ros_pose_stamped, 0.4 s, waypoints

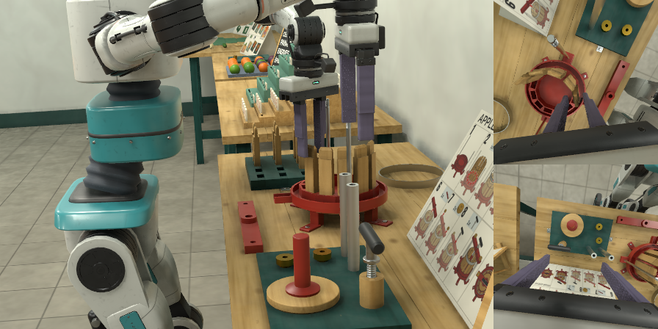R 450 -400 303, 0 0 -100, -1 100 0, 128. L 419 -30 170, 0 1 -100, -86 -52 -1, 36. Base. Camera 229 -1552 554, 3 97 -26, 100 -4 -5
right_pose: {position: {x: 0.4500, y: -0.4003, z: 0.3029}, orientation: {x: -0.005, y: 1.000, z: 0.001, w: 0.001}}
right_gripper: {position: 0.1280}
left_pose: {position: {x: 0.4189, y: -0.0301, z: 0.1700}, orientation: {x: -0.870, y: 0.492, z: 0.000, w: 0.004}}
left_gripper: {position: 0.0358}
base: {forward: 0.0000, left: 0.0000, turn_left: 0.000}

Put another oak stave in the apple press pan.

right_pose: {position: {x: 0.4498, y: -0.4000, z: 0.3029}, orientation: {x: -0.005, y: 1.000, z: 0.001, w: 0.001}}
left_pose: {position: {x: 0.4209, y: 0.0103, z: 0.2469}, orientation: {x: -0.856, y: 0.517, z: -0.002, w: 0.004}}
base: {forward: -0.0002, left: 0.0000, turn_left: 0.000}
